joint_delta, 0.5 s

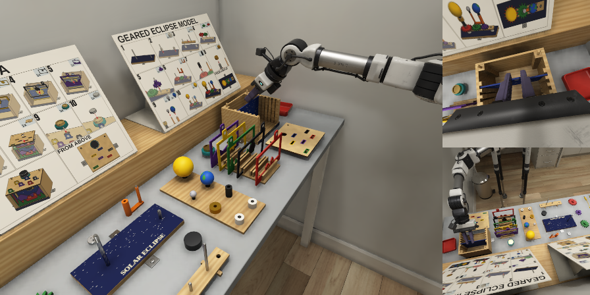R joints 65 79 -83 78 -104 54 3, 921 -247 871, 64 10 -76, 15 -99 0, 19. Torso joints 605. Base. Camera 348 462 1260, 60 -58 -55, -71 -70 -4

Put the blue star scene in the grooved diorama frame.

R501499500500500500500517 B500500500
